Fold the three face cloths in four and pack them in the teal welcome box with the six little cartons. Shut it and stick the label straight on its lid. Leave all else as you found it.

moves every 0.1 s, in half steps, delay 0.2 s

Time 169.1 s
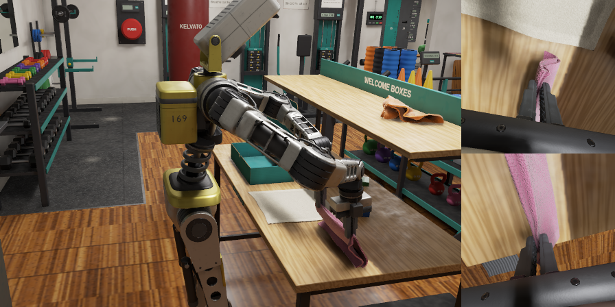C519 R592666537511599502597489523007e547588479 L580666588512599502597488523007e545592650

R469528493502498490500 L469528493502500490500
R469528491503500488500 L469526493502500490500
R469528491503500488500 L469526493503498488500
R469526493503500488500 L467526492503500488500
R469526493503500488500 L469526493503500488500e496512489
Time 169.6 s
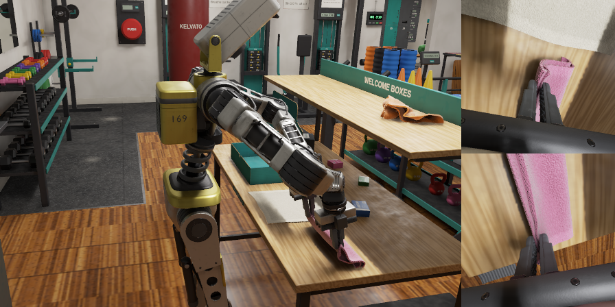C519 R583673535520598505595479523007e541589474 L571673586520598505595479522007e543597650

R469526493503500488500 L469526493503500488500
R469524491503500488500 L469524493503500488500
R469524493503500488500 L469524493504500491500
R469524493503500488500 L469522493504500491500
R475518494502500490500 L475518494502500490500
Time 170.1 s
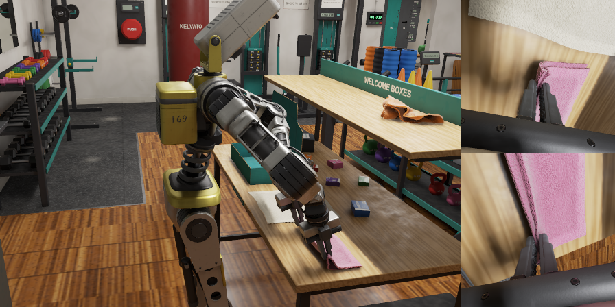C519 R575680533530595507593469522007e536591471 L563680583530595507592469522007e542601647

R482512496501500494500 L482512496502500492500
R492506498501500496500 L492508500
hold
L500500500
hold
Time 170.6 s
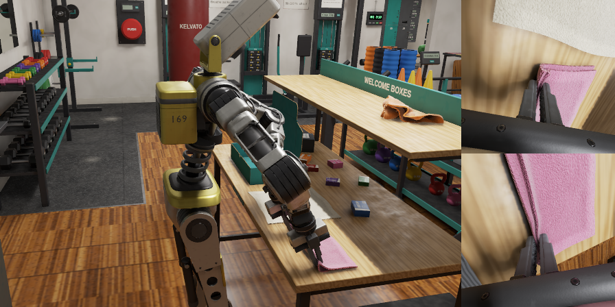C519 R569685531536593509590463521007e532592470 L557685582536593509590462521007e540605644

hold
hold
hold
R502500499
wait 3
R502500500500500500504 L500500500500500500504
hold
R500498500500500500517 L500498502500500500517
R498496500 L500496502
